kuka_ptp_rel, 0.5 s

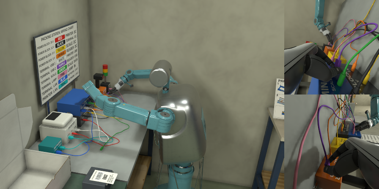R joints 117 75 -111 73 155 -49 -137, 640 -457 42, 75 3 -66, 1 100 5, 5, tips 14 33 125, 15 60 126, 7 45 65. L joints 116 1 -92 50 -50 48 104, 669 -121 120, 41 -28 -87, 27 95 -17, 0, tips 26 -38 123, 15 -61 126, 6 -45 63. Torso joints 139. Base. Camera -2 1637 974, 16 -90 -40, -98 -19 4

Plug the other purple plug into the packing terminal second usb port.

R: GRIP(0.0)
L: SET_thumb({thumb_x -2.0, thumb_y 14.1, thumb_z 8.0})
L: SET_index({index_x -4.0, index_y -14.0, index_z 10.0})
L: SET_middle({middle_x 0.0, middle_y -1.0, middle_z -1.0})
